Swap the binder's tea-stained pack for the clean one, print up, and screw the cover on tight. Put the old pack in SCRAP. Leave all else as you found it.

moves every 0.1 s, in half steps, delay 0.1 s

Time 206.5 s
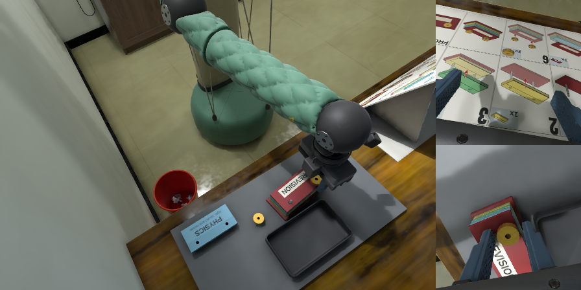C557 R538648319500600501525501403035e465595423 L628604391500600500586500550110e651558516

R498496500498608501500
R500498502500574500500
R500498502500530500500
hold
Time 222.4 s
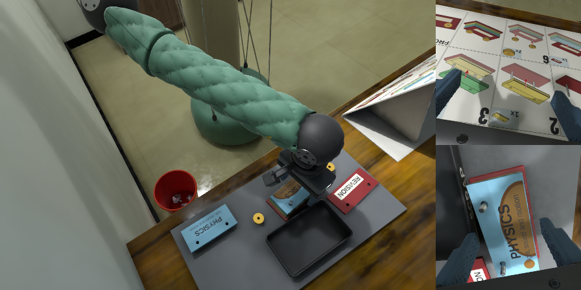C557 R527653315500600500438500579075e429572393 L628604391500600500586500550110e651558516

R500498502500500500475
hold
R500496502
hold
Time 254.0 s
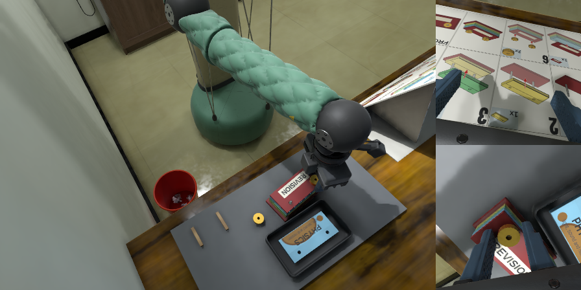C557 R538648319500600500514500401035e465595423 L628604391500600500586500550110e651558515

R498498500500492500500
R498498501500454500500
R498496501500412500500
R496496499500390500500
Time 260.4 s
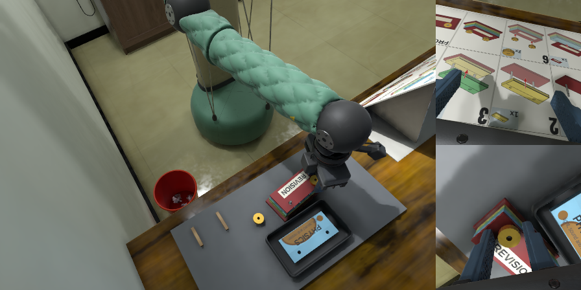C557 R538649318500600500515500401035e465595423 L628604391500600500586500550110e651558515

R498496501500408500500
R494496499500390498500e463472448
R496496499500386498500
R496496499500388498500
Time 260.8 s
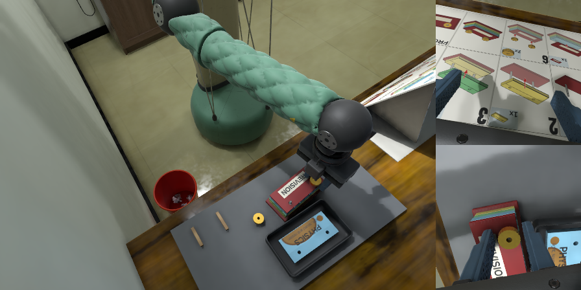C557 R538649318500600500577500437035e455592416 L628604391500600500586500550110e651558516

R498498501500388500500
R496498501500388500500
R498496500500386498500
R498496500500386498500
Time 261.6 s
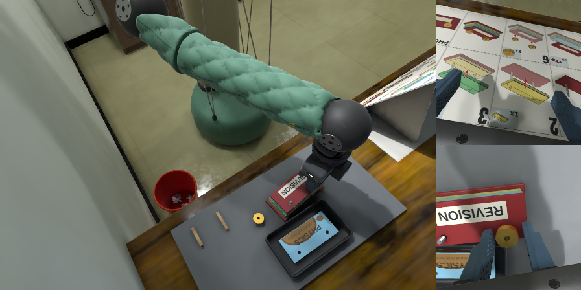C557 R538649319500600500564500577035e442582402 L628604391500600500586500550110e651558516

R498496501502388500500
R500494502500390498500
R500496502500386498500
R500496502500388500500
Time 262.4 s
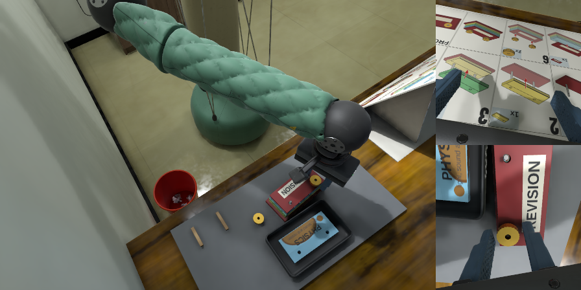C557 R537649318500600500418500557035e435569390 L628604391500600500586500550110e651558516

R501496502498388500500
R498496501500388500500
R498496501500396500500
R500496502500434500500
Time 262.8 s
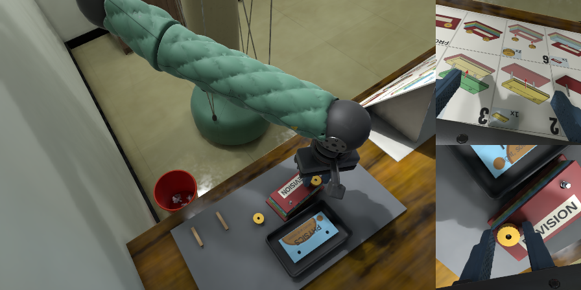C557 R537649318500600500405500469035e433562385 L628604391500600500586500550110e651558516

R500496502500474500500
hold
R500496502500502498481
hold
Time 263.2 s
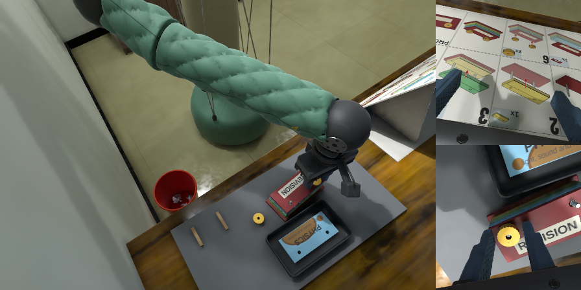C557 R537648318500600500409500458035e433561385 L628604391500600500586500550110e651558516

R500498502500500500500
R499498504
R499498504500508500500
R499498504500546500500
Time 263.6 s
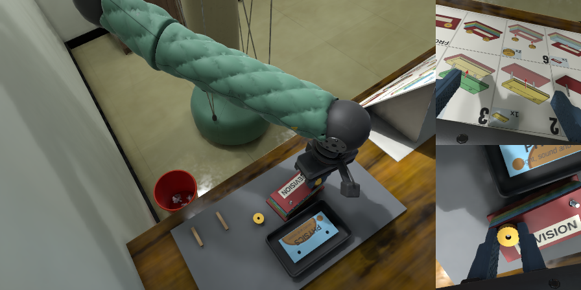C557 R538648318500600500409500459023e433561385 L628604391500600500586500550110e651558516

R500500502500588500504e528518511
R500500502500610500500
R500502502500614500500
R500502502502614500500
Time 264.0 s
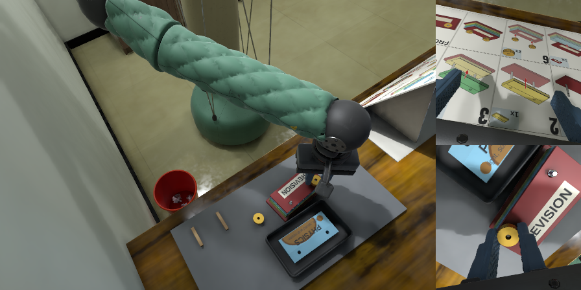C557 R538648318500600500402500521023e433564387 L628604391500600500586500550110e651558516

R499502504502614500500
R499502504500612500500
R499502504500614500500
R500502502500616500500
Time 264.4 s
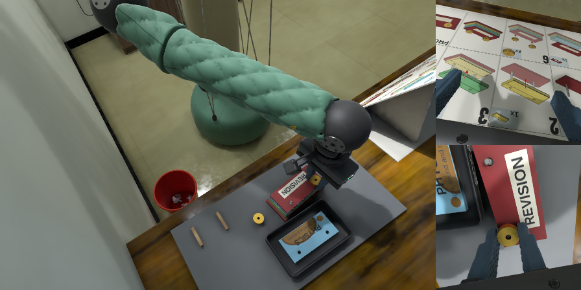C557 R537648318500600500450500587023e435570392 L628604391500600500586500550110e651558515

R499502504500612500500
R499502504500616498500
R499502504500614498500
R499502504502614500500
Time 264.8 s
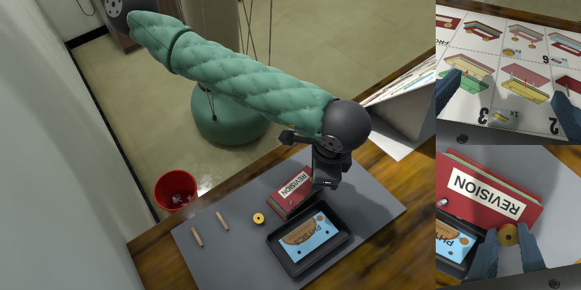C557 R537648318500600500530500595023e438577398 L628604391500600500586500550110e651558515

R499502504502614500500e543520525
R499502504500614498500
R500502502500612498500
R499502504500612500500
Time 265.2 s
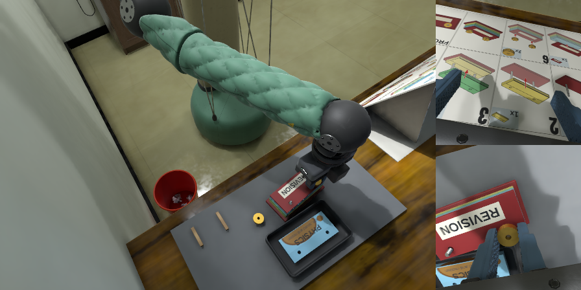C557 R537649318500600500591500542023e443583404 L628604391500600500586500550110e651558515

R499502504502614500500
R499502504500612498500
R500502502500614498500
R500502502500614498500e557512528
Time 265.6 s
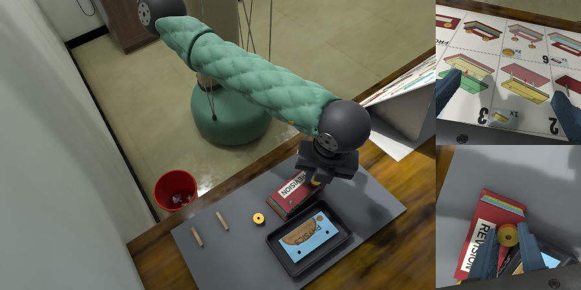C557 R537649318500600500588500452023e453591414 L628604391500600500586500550110e651558515

R499500504500614500500
R499500504500614500500
R499500504500606500512
R499498504500568498500
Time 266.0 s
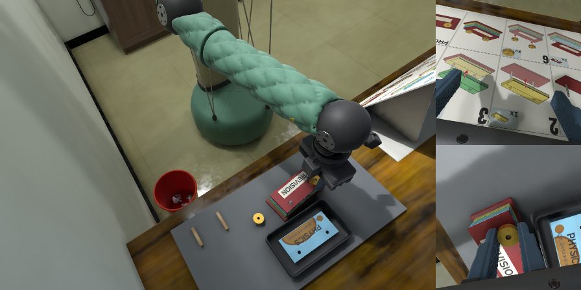C557 R537649318500600500534500406023e460594420 L628605391500600500586500550110e651558515

hold
R498498500500504500500
R498498500500492500500
R498498501500454500500e487482468
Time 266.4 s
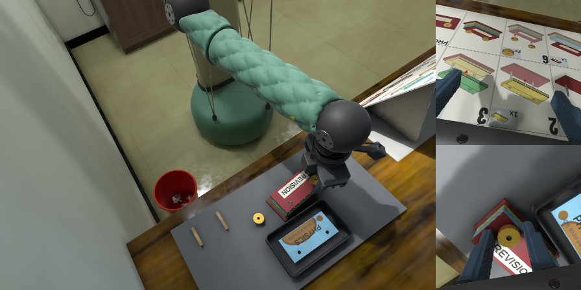C557 R538649318500600500515500401035e464595423 L628604391500600500586500550110e651558516

R498496501500412500500
R494496499500392500500
R496496499500388498500
R498496500500386498500
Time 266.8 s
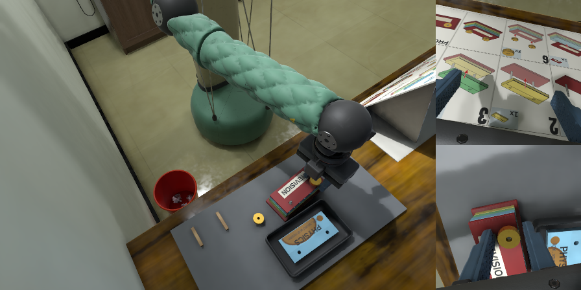C557 R538649319500600500570500429035e457593418 L628604391500600500586500550110e651558516

R498496501500388498500
R496496501500388500500e477464449
R498496500500390500500
R498496500500390500500
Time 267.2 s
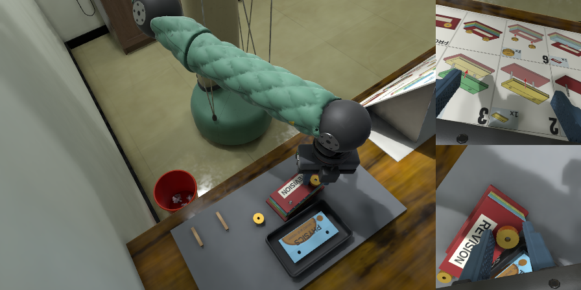C557 R538649319500600500599500514035e446586408 L628604391500600500586500550110e651558516

R498496500500386498500
R498494501502388499500
R498496501500390500500
R500496502500390500500
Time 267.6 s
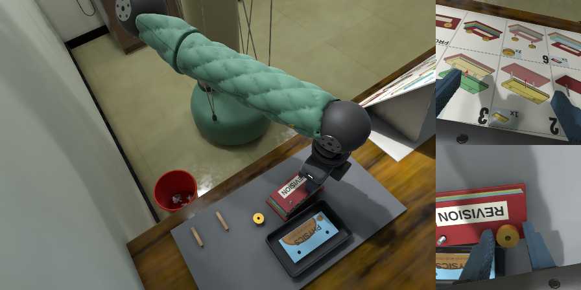C557 R538649318500600500564500577035e442581402 L628604391500600500586500550110e651558516

R498496501500388500500
R498494500500388498500
R498496501500388498500
R500496502500390500500
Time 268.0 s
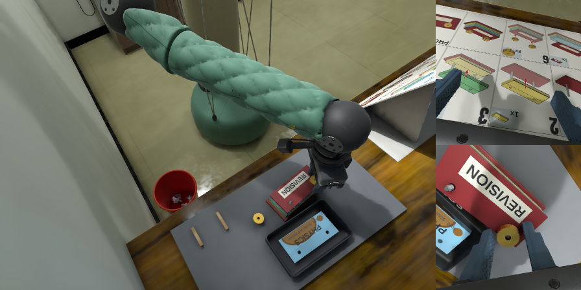C557 R537649318500600500486500599035e437575396 L628604391500600500586500550110e651558516

R498496501500388500500
R500496502500386500500
R498496501500388500500
R500496502500388500500
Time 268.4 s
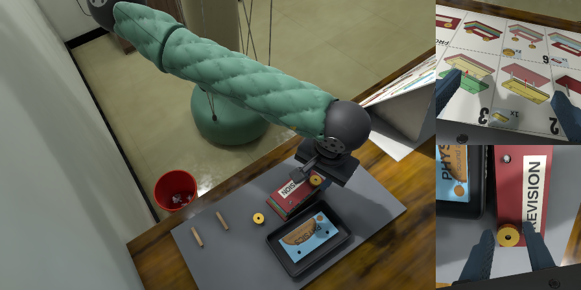C557 R537649318500600500412500547035e434567389 L628604391500600500586500550110e651558516

R500496502500388498500
R500496502500388498500
R498496501500394500500
R500496502500436500500
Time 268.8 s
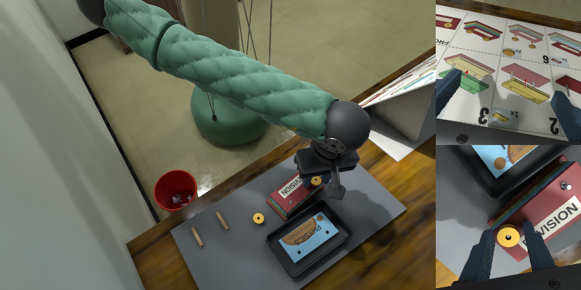C557 R538649318500600500403500477035e433563386 L628604391500600500586500550110e651558516

R500496502500476500500e520490493
hold
R500494502500500500481
hold
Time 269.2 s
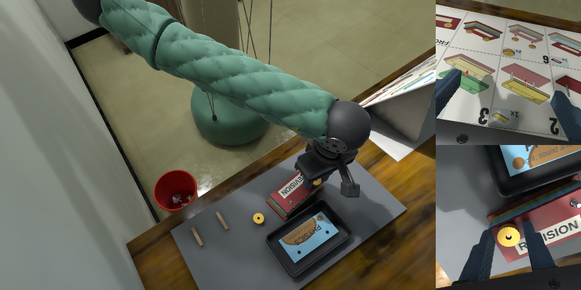C557 R538649318500600500409500459029e433560384 L628604391500600500586500550110e651558516

hold
hold
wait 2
R498500501500508500500
R498502501500522500500
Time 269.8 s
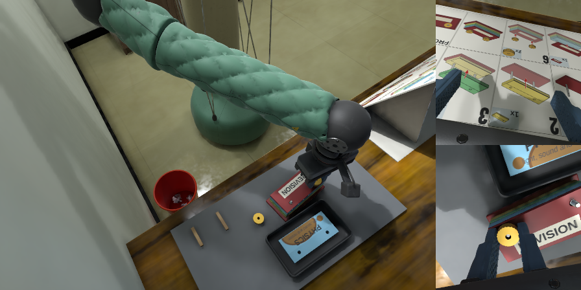C557 R538649318500600500409500459024e433560384 L628604391500600500586500550110e651558516

R498502501500554500500
R498502501500586500500
R498502501500600500500
R498504501500606500500
